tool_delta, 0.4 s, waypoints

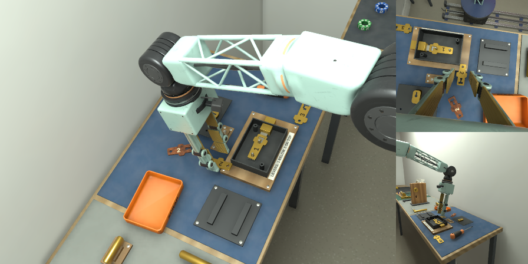R -73 932 572, 22 97 -12, -47 0 -88, 49. Camera 990, -11 82 57, 99 13 0

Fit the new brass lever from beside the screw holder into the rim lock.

R499499524
